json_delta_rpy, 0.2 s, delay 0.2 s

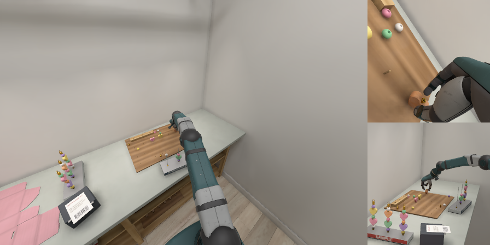R 832 -171 51, 3 -27 -96, 99 13 0, 12, tips 15 27 124, 16 66 125, 7 43 74. Base. Camera 19 135 717, 74 -35 -57, -43 -90 0

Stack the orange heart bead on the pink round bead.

{"arm": {"position": {"x": -0.2, "y": -0.1, "z": -0.6}}}
